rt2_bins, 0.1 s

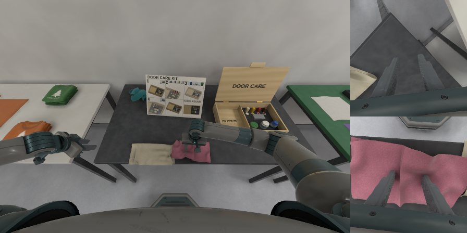R 449 -101 14, 0 1 -100, 9 100 1, 58. L 425 464 141, 42 0 -91, 53 82 24, 42. Base. Head 0 52. Camera 128 2 771, 62 0 -79, 0 -100 0

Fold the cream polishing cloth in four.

0 128 129 128 127 128 128 149 128 128 128 128 128 128 172 128 128 128 128 128
